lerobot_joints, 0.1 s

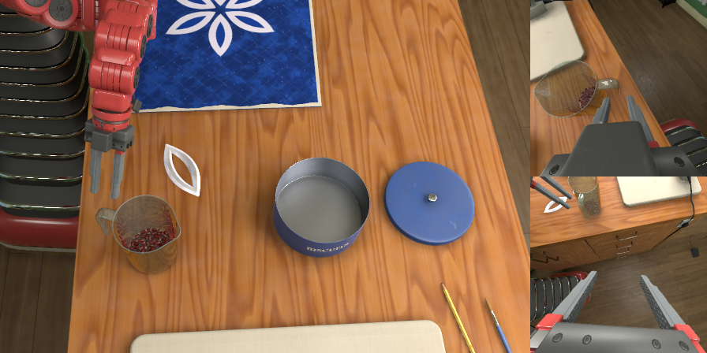R joints 36 29 -34 11 18 -38 143, 633 72 293, 10 42 -90, 98 -22 0, 80. L joints 52 9 28 34 94 -32 -13, 486 391 143, 58 -12 -81, -26 -96 -4, 31. Torso joints 774. Camera 996 654 1196, -47 4 -88, -3 100 6
{"right_j1.pos": 36.5, "right_j2.pos": 29.3, "right_j3.pos": -33.6, "right_j4.pos": 11.2, "right_j5.pos": 18.1, "right_j6.pos": -38.2, "right_j7.pos": 143.5, "right_grip.pos": 100, "left_j1.pos": 51.6, "left_j2.pos": 9.1, "left_j3.pos": 28.1, "left_j4.pos": 33.5, "left_j5.pos": 94.4, "left_j6.pos": -32.2, "left_j7.pos": -13.1, "left_grip.pos": 38, "t1.pos": 774.2}

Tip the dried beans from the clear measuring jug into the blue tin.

{"right_j1.pos": 36.5, "right_j2.pos": 29.3, "right_j3.pos": -33.5, "right_j4.pos": 11.2, "right_j5.pos": 18.1, "right_j6.pos": -38.2, "right_j7.pos": 143.4, "right_grip.pos": 100, "left_j1.pos": 51.2, "left_j2.pos": 9.0, "left_j3.pos": 28.3, "left_j4.pos": 33.4, "left_j5.pos": 94.1, "left_j6.pos": -32.1, "left_j7.pos": -13.3, "left_grip.pos": 38, "t1.pos": 774.2}
